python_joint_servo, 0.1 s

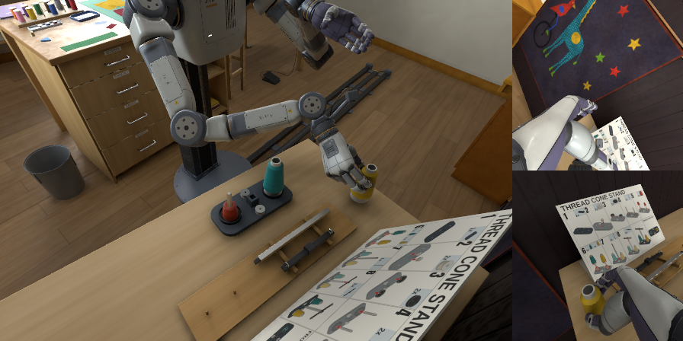R joints 47 16 -47 83 -6 -73 122, 745 -115 83, 66 38 -64, 50 -87 0, 38, tips 15 18 124, 23 70 125, 6 72 125, -10 40 61, -21 40 55. L joints 46 20 -40 134 2 -85 140, 544 23 348, 62 -78 -2, -76 -61 22, 96, tips 15 12 123, 21 -106 124, 4 -106 125, -13 -107 122, -28 -104 102. Torso joints 660. Base. Camera 837 -660 601, -44 53 -73, 76 65 2
right.servo_j([0.812, 0.287, -0.820, 1.452, -0.109, -1.271, 2.129])
right.gripper.move(0.038)
right.move_thumb(0.015, 0.018, 0.124)
right.move_index(0.023, 0.070, 0.125)
right.move_middle(0.006, 0.072, 0.125)
right.move_ring(-0.010, 0.040, 0.061)
right.move_little(-0.021, 0.040, 0.055)
left.servo_j([0.808, 0.345, -0.700, 2.340, 0.036, -1.491, 2.438])
left.gripper.move(0.096)
left.move_thumb(0.015, 0.012, 0.123)
left.move_index(0.021, -0.106, 0.124)
left.move_middle(0.004, -0.106, 0.125)
left.move_ring(-0.013, -0.107, 0.122)
left.move_little(-0.028, -0.104, 0.102)
torso.move(0.660)
base.move(0.000, 0.000, 0.000)

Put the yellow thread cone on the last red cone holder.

right.servo_j([0.828, 0.335, -0.791, 1.552, -0.057, -1.342, 2.086])
right.gripper.move(0.022)
right.move_thumb(0.016, 0.033, 0.121)
right.move_index(0.023, 0.063, 0.123)
right.move_middle(0.006, 0.065, 0.123)
right.move_ring(-0.010, 0.040, 0.059)
right.move_little(-0.021, 0.040, 0.053)
left.servo_j([0.806, 0.344, -0.704, 2.341, 0.031, -1.490, 2.439])
torso.move(0.662)
